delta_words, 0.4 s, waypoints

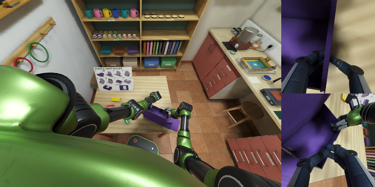R 239 889 307, -55 73 41, -17 -58 80, 0, tips 0 -4 143, 12 4 146, -12 4 146. L 75 982 384, -3 96 -27, -91 8 41, 3, tips 0 10 142, 12 -10 145, -12 -11 145. Base. Camera 1812, 0 86 50, 100 0 0

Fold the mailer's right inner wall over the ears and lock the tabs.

R left 40 up 10 near 10 tipaway 17 ccw 40 tipleft 4t500499501i500501500m500501500 L down 2 tipleft 1 close 3t500486493i500513495m500511495 B500500500
